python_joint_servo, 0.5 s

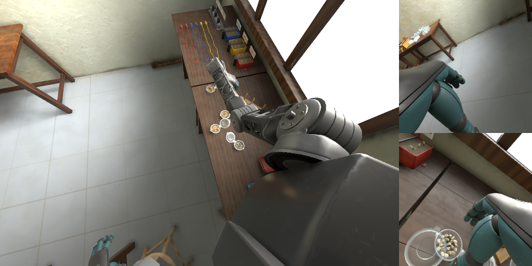R joints 17 20 40 60 -32 -94 101, 324 -693 67, 0 1 -100, -82 -58 -1, 78, tips 15 0 125, 21 93 126, 4 93 125, -12 94 122. L joints -32 67 -4 130 36 -40 22, 363 297 169, 1 0 -100, -91 42 -1, 96, tips 15 12 123, 21 -106 124, 4 -106 125, -13 -107 122. Torso joints 501. Base. Camera 186 -49 859, 17 -32 -93, -88 -47 0
right.servo_j([0.295, 0.355, 0.691, 1.055, -0.555, -1.636, 1.761])
right.gripper.move(0.078)
right.move_thumb(0.015, 0.000, 0.125)
right.move_index(0.021, 0.093, 0.126)
right.move_middle(0.004, 0.093, 0.125)
right.move_ring(-0.012, 0.094, 0.122)
left.servo_j([-0.566, 1.177, -0.073, 2.261, 0.628, -0.693, 0.377])
left.gripper.move(0.096)
left.move_thumb(0.015, 0.012, 0.123)
left.move_index(0.021, -0.106, 0.124)
left.move_middle(0.004, -0.106, 0.125)
left.move_ring(-0.013, -0.107, 0.122)
torso.move(0.501)
base.move(0.000, 0.000, 0.000)

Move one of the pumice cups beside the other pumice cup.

right.servo_j([0.315, 0.365, 0.690, 1.000, -0.563, -1.609, 1.796])
right.move_thumb(0.015, 0.001, 0.125)
right.move_ring(-0.013, 0.094, 0.122)
left.servo_j([-0.584, 1.187, -0.059, 2.263, 0.634, -0.688, 0.376])
